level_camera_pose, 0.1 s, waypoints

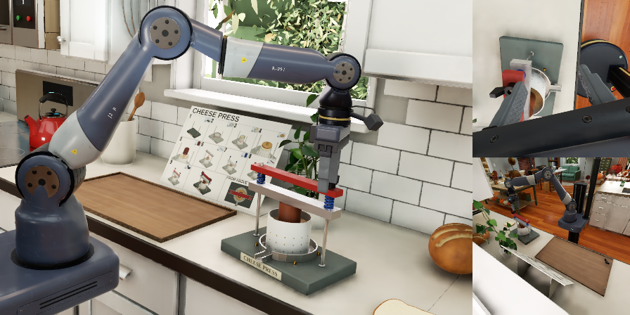R 207 289 1009, 1 100 0, -40 0 -92, 70. Base. Camera 539, 2 24 97, 100 -7 0
R552572502501600500460500408070 B500500500

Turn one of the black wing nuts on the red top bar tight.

R545571509500600500461500408069
